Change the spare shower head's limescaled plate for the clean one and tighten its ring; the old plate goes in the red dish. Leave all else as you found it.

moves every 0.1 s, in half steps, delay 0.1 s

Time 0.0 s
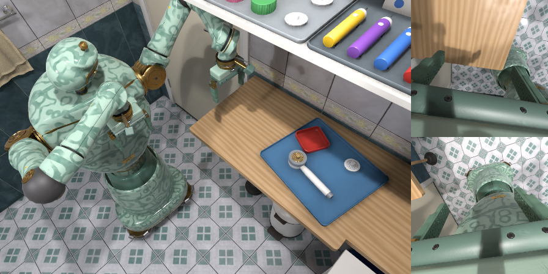C554 R414688386500600500423500437110e380641323 L496678424500600499423500436110e464620490

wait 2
L499502504496502501500
L500506506493506504500
R499498502 L503512510490512507500
L503518510486516510500e514542531
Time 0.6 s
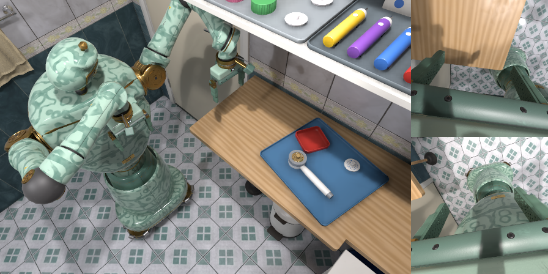C554 R414688386500600500423500437110e380641323 L496679425499600497422497437110e465622492

L500526508481522512500e516556539
L497532503475528514500e522572539
R500500500 L492540494472534512500
L486544479469542514500
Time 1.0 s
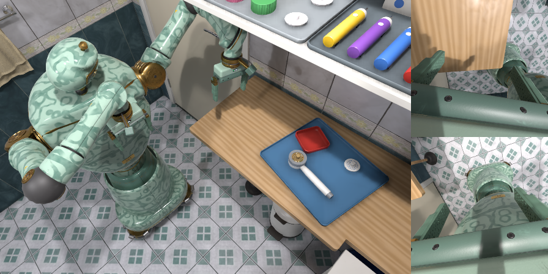C554 R413688386500600500423500437110e380641323 L496684426489598484414482452110e469634500

L477546463466552512500e545606510
L467544445463560509500e550612493
L458542429461564508500e554610471
L454538416464562504500
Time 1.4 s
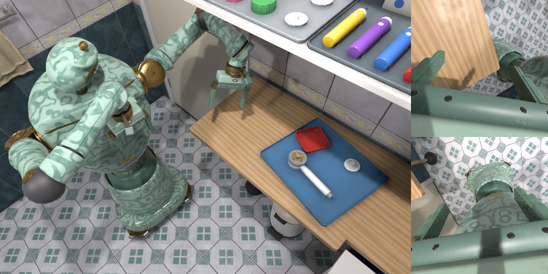C554 R414688386500600500423500437110e380641323 L492694419472590467406467492110e478656502

L456532407472554504500e561594425
L458530400485542505500e559578403
L459524395496530501500e555550384
L456520394505526496500e547526371
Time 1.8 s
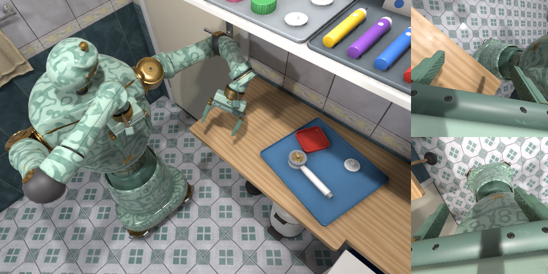C554 R414688386500600500423500437110e380641323 L482702399454581465413467536110e490676486

L453514397509526489500e537502366
L453508403511526480500e526480369
L454502414513522473500e514462373
L461498424513520467500e503450382
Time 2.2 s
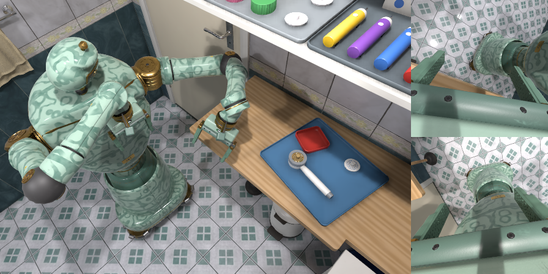C554 R414688386500600500423500437110e380641323 L473706378454586480420470552110e499677459

L468496434512518463500e493442392
L476494447512514463500e485438408
L485490456510510464500e480438425
L492488467507508467500e475442438
